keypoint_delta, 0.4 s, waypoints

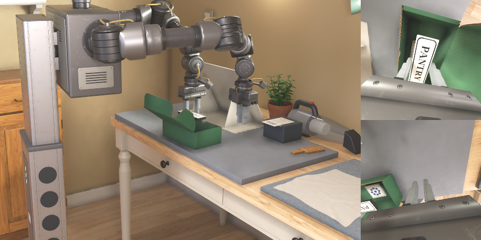R 242 577 1882, 0 100 0, 62 0 -79, 15. L 54 597 2039, 1 100 0, -79 0 -61, 44. Base. Camera 733, 0 29 96, 100 -1 0

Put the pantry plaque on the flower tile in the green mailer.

R500500499500500500500500500 L502562495508499506492499494 B500500500
